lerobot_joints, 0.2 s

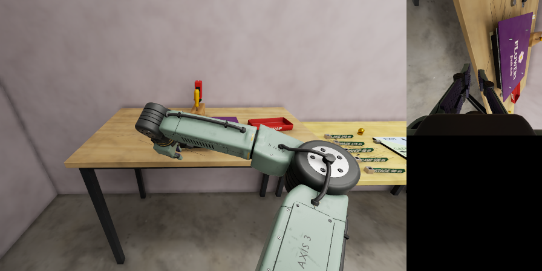R joints 43 109 -80 108 73 -85 -5, 816 87 98, 61 -11 -78, 75 -25 62, 16. Torso joints 582. Base. Camera 247 -1 479, 88 -1 -48, -1 -100 0
{"j1.pos": 42.7, "j2.pos": 108.7, "j3.pos": -80.5, "j4.pos": 108.2, "j5.pos": 73.3, "j6.pos": -84.8, "j7.pos": -4.9, "grip.pos": 13, "t1.pos": 581.8, "forward.pos": 0.0, "left.pos": 0.0, "turn_left.pos": 0.0}

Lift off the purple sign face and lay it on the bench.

{"j1.pos": 48.4, "j2.pos": 107.3, "j3.pos": -83.8, "j4.pos": 114.9, "j5.pos": 58.2, "j6.pos": -78.2, "j7.pos": -2.6, "grip.pos": 13, "t1.pos": 581.7, "forward.pos": 0.1, "left.pos": 0.0, "turn_left.pos": 0.0}
